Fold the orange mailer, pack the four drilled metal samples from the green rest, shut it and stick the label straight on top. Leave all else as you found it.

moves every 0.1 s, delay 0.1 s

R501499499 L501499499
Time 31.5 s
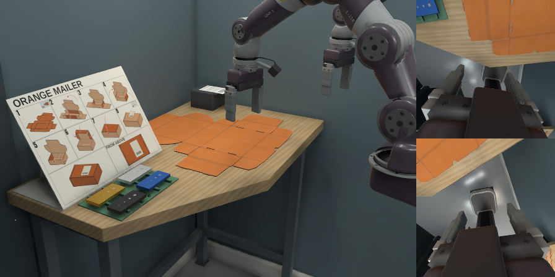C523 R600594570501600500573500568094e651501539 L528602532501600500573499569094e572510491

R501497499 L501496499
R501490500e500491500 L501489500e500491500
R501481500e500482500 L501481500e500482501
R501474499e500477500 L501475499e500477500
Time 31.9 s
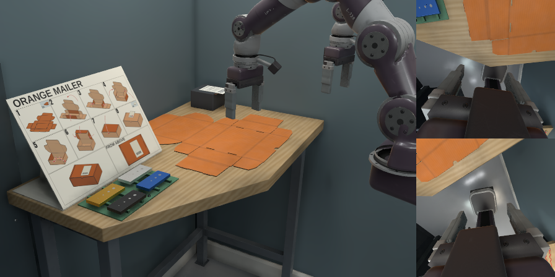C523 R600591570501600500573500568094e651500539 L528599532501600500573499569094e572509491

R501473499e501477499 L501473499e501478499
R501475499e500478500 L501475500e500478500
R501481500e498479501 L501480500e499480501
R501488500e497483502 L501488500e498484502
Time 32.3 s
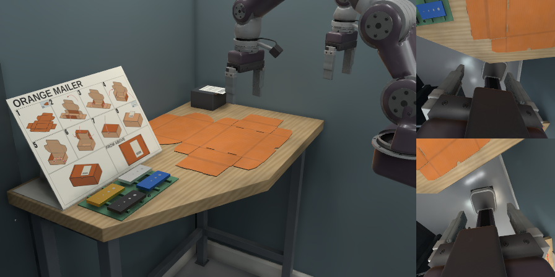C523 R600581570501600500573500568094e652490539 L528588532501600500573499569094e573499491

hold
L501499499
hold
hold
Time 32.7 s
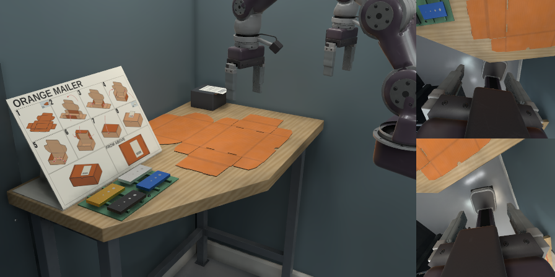C523 R600579570501600499573500568094e651486539 L528587532501600500573499569094e572495491

hold
B502499501
B509498504
B518495508
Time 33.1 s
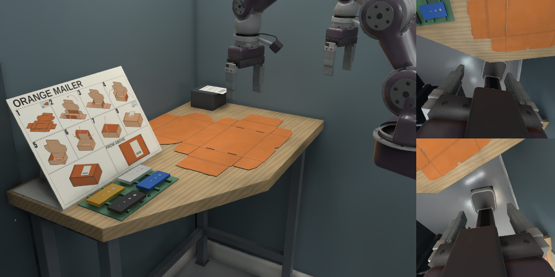C523 R600579570501600500573500568094e651486540 L527586532501600500573499569094e572495491

B528492513
B537489518
B545488521
B552486524
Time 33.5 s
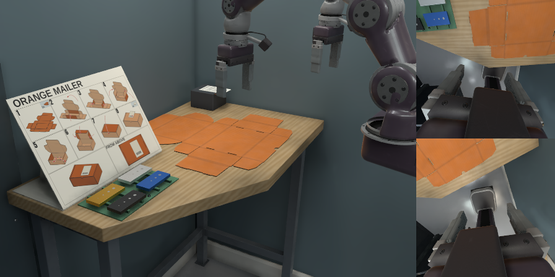C523 R592579578501600500570500571094e643486549 L521586537501600500570499571094e566495498

B558485527
B562484529
B564483530
B566483531
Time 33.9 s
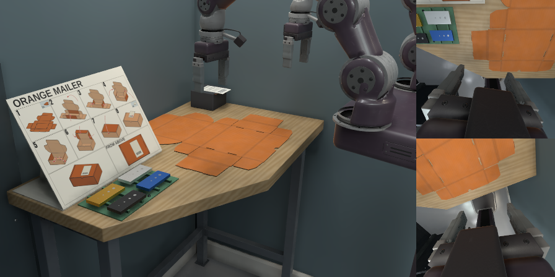C523 R570579597501600500564500577094e626486570 L503586550501600500564499577094e553495513

B566483531
B564483530
B560484528
B554486526
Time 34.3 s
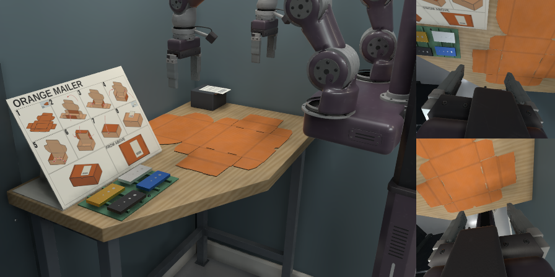C523 R549579612501600500558500582094e605486592 L485587560501600500557499582094e537495529

B548487523
B541489519
B532491515
B522494511
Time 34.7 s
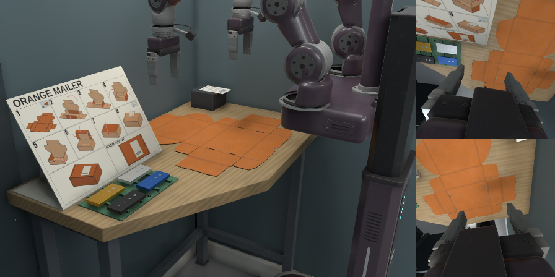C523 R528579625501600500552500586094e588486607 L469587568501600500551499586094e524495539

B513496506
hold
hold
hold
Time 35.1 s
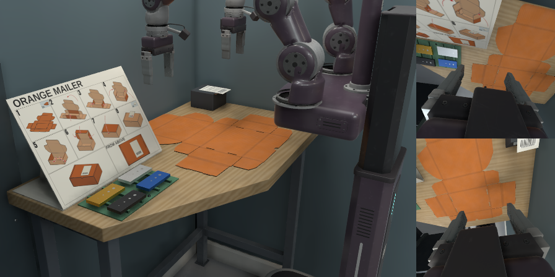C523 R524579627501600500550500586094e582486611 L465586569501600500550499587094e520495542

hold
hold
hold
hold
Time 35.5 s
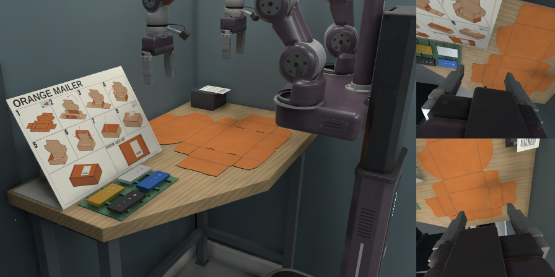C523 R524579627501600500550500586094e581486611 L465587569501600500550499587094e520495543

hold
R494510505500492500500 L519510503
R485522510499484500500 L535522507
R481528514499481500500 L542527509
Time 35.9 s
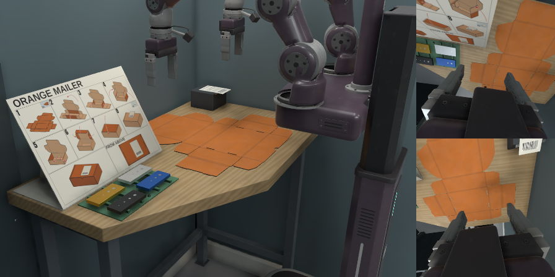C523 R522582628501600500544500590094e580487612 L470590570501600500550499587094e521494543

R481527514499481501500 L542526509
R481526513499481501500 L543526508
R482527513499481501500 L543526507
R481527513499480501500 L543526507
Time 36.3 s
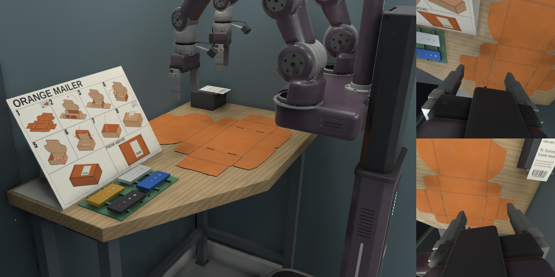C523 R514594634502600497518502598094e568494617 L487601574500600500550500587094e526493546

R481527513499480501500 L543526508501500500500
R481527513500481501500 L543526509
R481527513500481501500 L543526508
R481527513499480501500 L543527508
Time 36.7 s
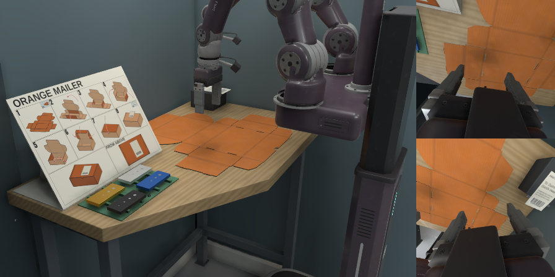C523 R506605639503600496490504599094e557504622 L505613577500600500550500587094e530494551

R480527513499480501500 L543527508
R481527513500481501500 L543527508
R481526513500481501500 L542526508
R481526513499481501500 L539526508
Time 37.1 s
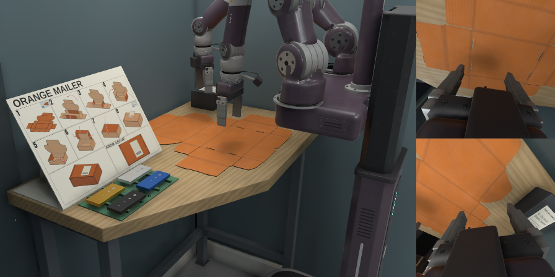C523 R498617644504600495463506593094e548516627 L522624580500600499550501587094e534499561

R481527513499481501500 L534528506
R482528512500481503500 L522533504
R484530510501482504500 L511536503
R489537507501488502500 L504525501
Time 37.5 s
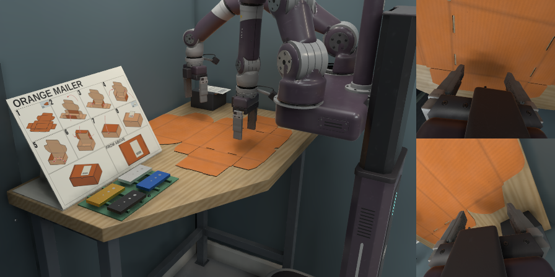C523 R491627649504600494442507581094e541530631 L533635582500600500550500587094e538508572

R494542504500495500500 L501509499
R498528501
R500510499
hold
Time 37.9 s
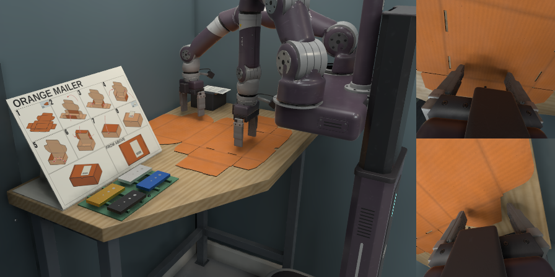C523 R487642651504600494433507574094e538544633 L534641582500600500550500587094e537514576

hold
hold
hold
hold
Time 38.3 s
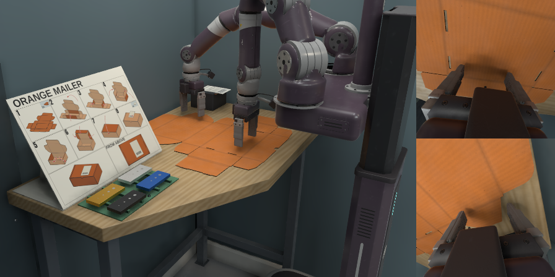C523 R487642651504600494433507574094e538544633 L534641583500600500550500587094e537514576

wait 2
R501500499
R501502499
R501504499
R500505500
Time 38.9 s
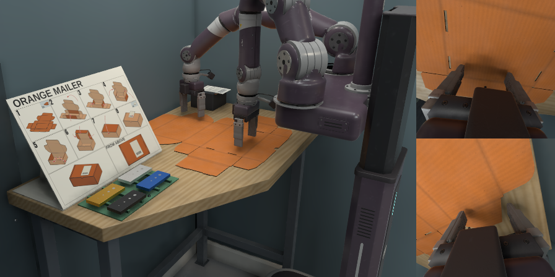C523 R487643651504600494433507574094e538544633 L534641583500600500550500587094e537514576

R500505500
R501504499
R501504499
R501505499
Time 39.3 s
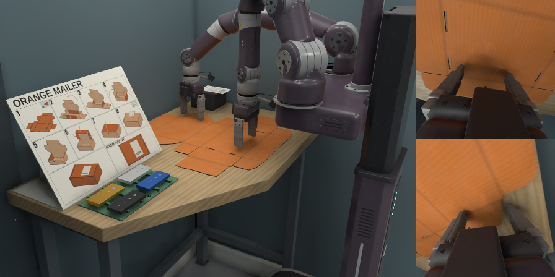C523 R487645651504600494433507574094e537546633 L534641583500600500550500587094e537514576

R501505499
R501499499
hold
hold
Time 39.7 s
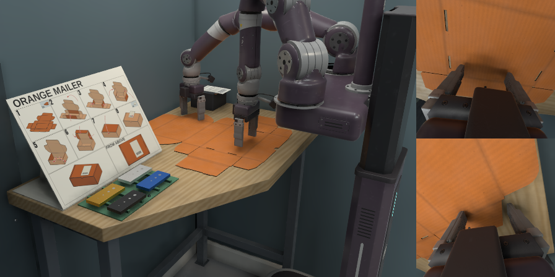C523 R487646651503600495433506574094e537547633 L534641582500600500550500587094e537514576

hold
hold
hold
R503499498500500499500 L500504499
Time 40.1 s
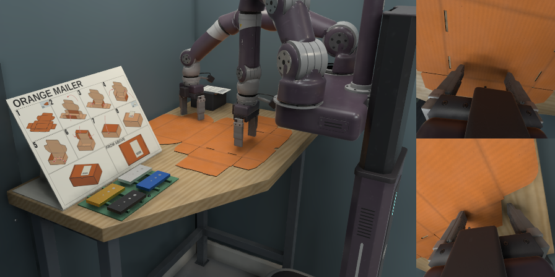C523 R487646651503600495433506574094e537547633 L534641582500600500550500587094e537514576

R504500497 L500508500
R504500496500500499500 L501510500
R504501495 L501509500
R504501496500500499500 L500509499
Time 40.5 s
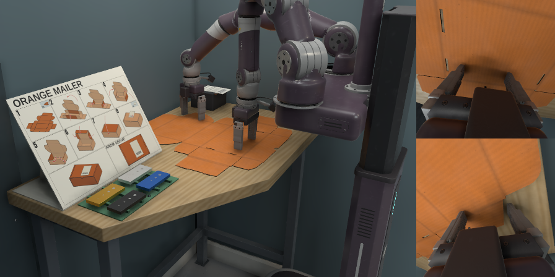C523 R488646651504600495433507574094e537546633 L534645583500600500550500587094e536517578

L500509499
R501500498499500499500 L500510499
hold
hold
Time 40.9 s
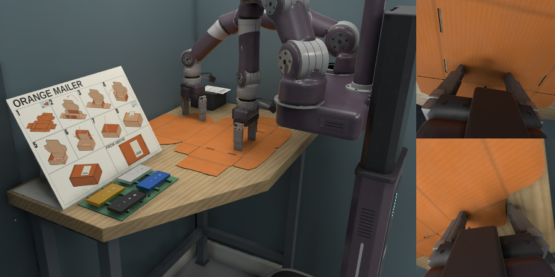C523 R489646650505600495433507574094e537546632 L534645583500600500550500587094e536518579

R501501498
R502502496
R504503495
R505503494
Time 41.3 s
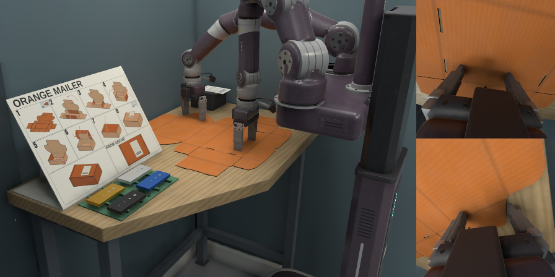C523 R489646650504600496434506574094e537546632 L534645583500600500550500587094e536518579

hold
hold
R504497495
R505492495
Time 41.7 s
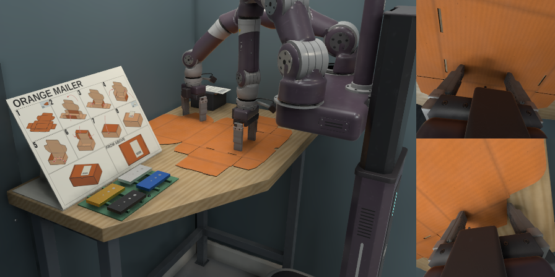C523 R489646649504600496433505574094e537545632 L534645583500600500550500587094e536518579

R505486495
R506482495
R509478493
R512475492498498498500
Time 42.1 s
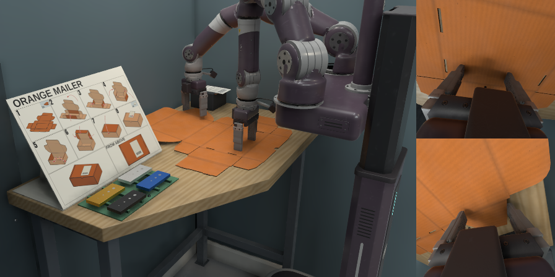C523 R490639649503600496434505575094e538540631 L534645583500600499550500587094e536518579

R516473490498497498500
R521472488498495497500
R526473486498494497500
R529474484498493497500
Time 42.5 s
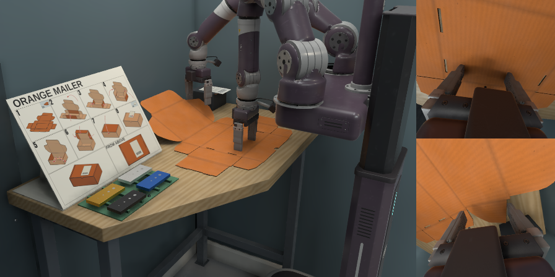C523 R494627647502600496430504572094e542527630 L534645583500600499550500587094e536518579

R533477483498491496500
R532483484498491496500
R511498494497498496500
R487515507497505495500
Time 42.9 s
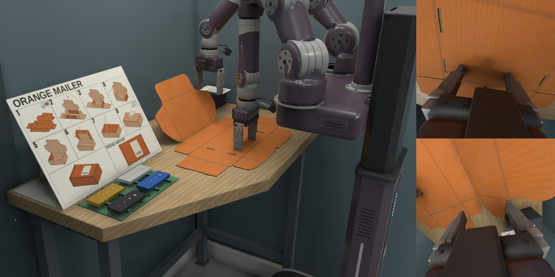C523 R504617643501600497424503565094e551513626 L534645583500600500550500587094e536518579

R475527516498508495500
R476531520499508496500
R481533519500505499500
R487535518
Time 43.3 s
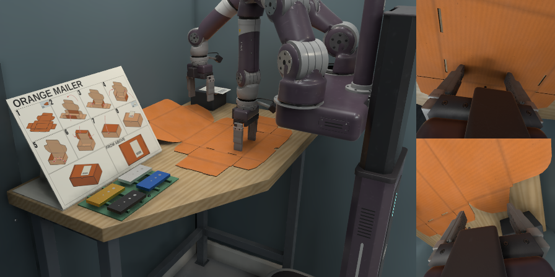C523 R495627649506600495431508572094e544526631 L534645583500600500550500587094e536518579

R493538516501499501500
R498538514502498501500
R500525508502498501500
R500509503
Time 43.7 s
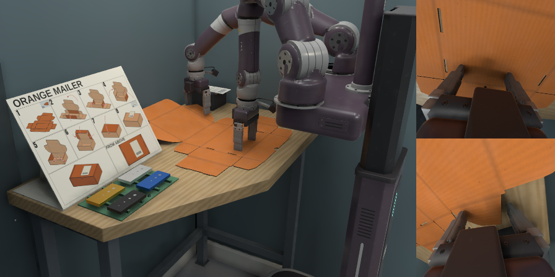C523 R493643655506600496430507571094e539542635 L534645583500600500550500587094e536518579

R500501501
hold
hold
hold
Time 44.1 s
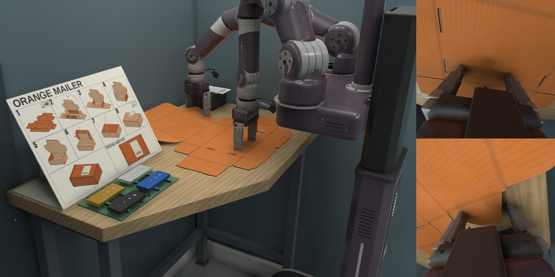C523 R493643656505600496430506571094e539543635 L534645583500600500550500587094e536518579

hold
R499500501
hold
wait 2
R503498498
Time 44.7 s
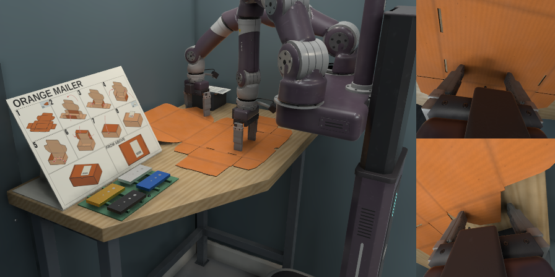C523 R493643656505600497430506571094e539544636 L534645583500600500550500587094e536518579

R506494497500499500493
R510482497500496501500
R513471497499494502481
R515466496499492502500
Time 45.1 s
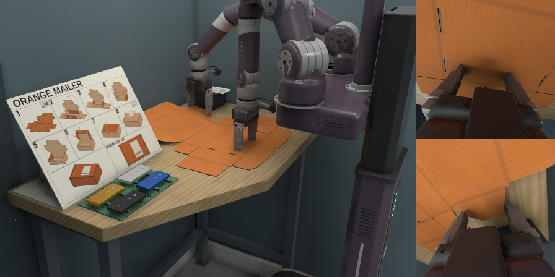C523 R495638656503600497427504569077e541538635 L534645583500600500550500587094e536518579

R519469493499492501485
R522472491499492501500
R527478487499492500484
R529482486499491499500
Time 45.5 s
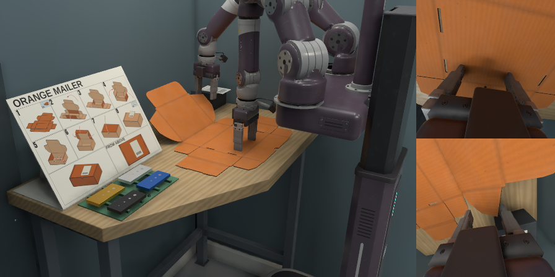C523 R502625654498600497420500560050e548522634 L534645583500600499550500587094e536518579

R529484485499492500492
R530488484499493500500
R531492483499494500500
R532497482
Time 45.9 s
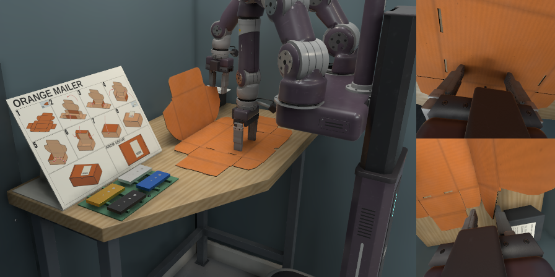C523 R514619648497600496414499551041e556510630 L534645583500600500550500587094e536518579

R529503483
R516515490
R503524498
R496521502
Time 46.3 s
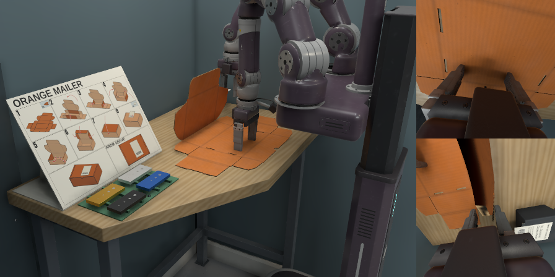C523 R523622643497600496413500550041e561506628 L534645583500600500550500587094e536518579

R493513504500500499460
R484506509
R475502514
R481501510
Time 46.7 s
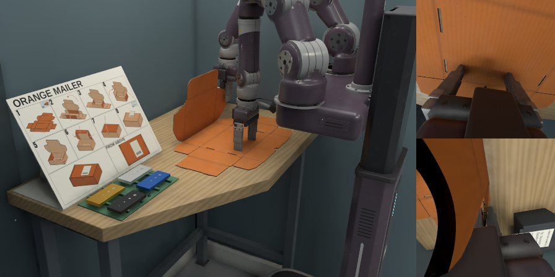C523 R518626646497600496413500550008e556512630 L534645583500600500550500587094e536518579

R491502503
hold
hold
hold
R501489499
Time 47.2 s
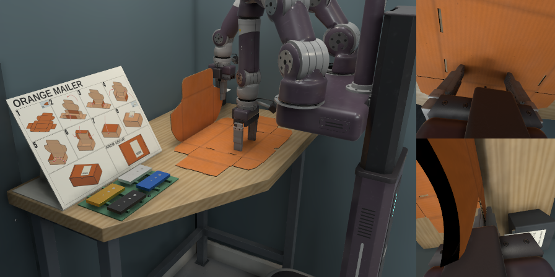C523 R515626648499600496413501549006e554514631 L534645583500600500550500587094e536518579

R506475497
R513464493
R521462489
R529467484
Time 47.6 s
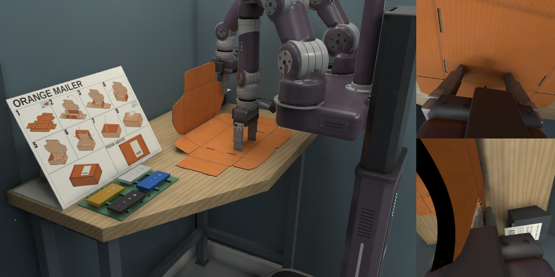C523 R517618647497600496413500550006e559507629 L534645583500600500550500587094e536518579

R534476481
R537488479
R538497479
R535506481
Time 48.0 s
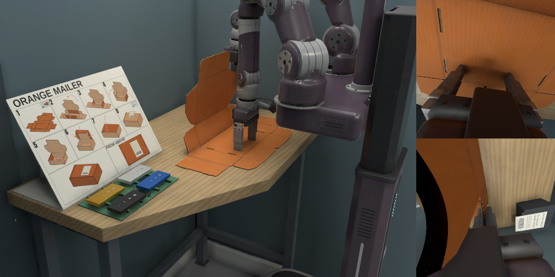C523 R530608640495600497413497550007e571496622 L534645583500600500550500587094e536518579

R530514484
R524520487
R517523491
R507515497
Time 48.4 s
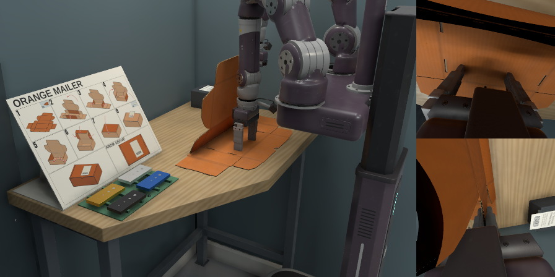C523 R542610633496600497413498550007e576494620 L534645583500600500550500587094e536518579

R501505500
R493496505
R484489510
R474486515
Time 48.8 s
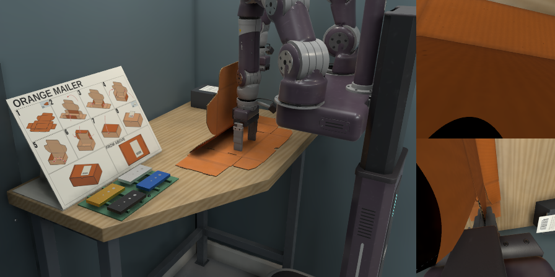C523 R543612632497600496413500549006e576494620 L534645583500600500550500587094e536518579

R471488517
R479494512
hold
R498500501
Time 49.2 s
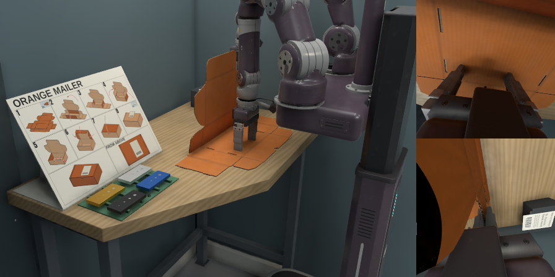C523 R534607638498600496413501549006e573495622 L534645583500600500550500587094e536518579

hold
R497501502500500500540
R487502508500500500540
R479502515500500500540
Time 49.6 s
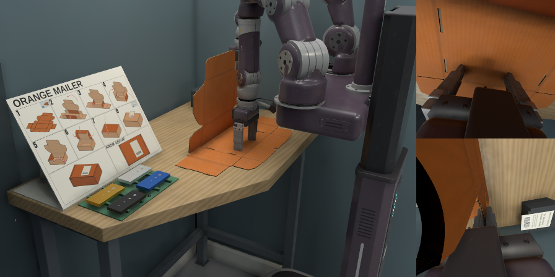C523 R533607638498600496413500550020e573495622 L534645583500600500550500587094e536518579

R488498526500500500531
R504494534501500500503 L500507499
R515495530 L500495499
R521498519501500499486 L496482499
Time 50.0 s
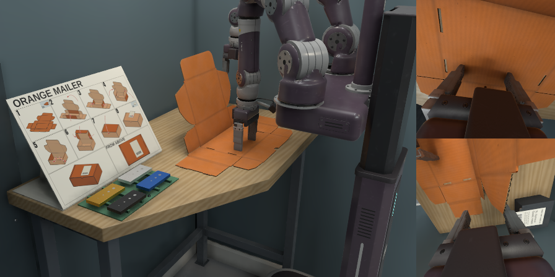C523 R529607648498600496413500550063e570498627 L534645583500600500550500587094e536518579

R526502504502500499500 L481474502
R529505492502500499484 L465474505
R525509481502500499500 L455476507
R518511475501500499484 L455478508
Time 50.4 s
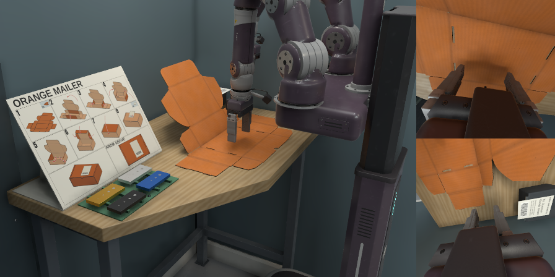C523 R539608652499600497413500550033e575496628 L527637584500600500550500587094e533511572

R508513467501500499500 L471486505
R499513461501500499483 L489495501
R494514457 L499499499
R494513458501500500500
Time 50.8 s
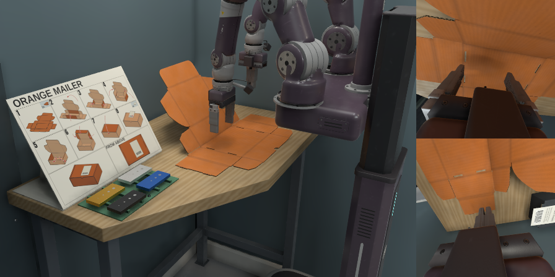C523 R543613639500600500413500550000e575495622 L514631587501600500550500587094e528508567

R496508472500500500500
hold
R500500498
hold
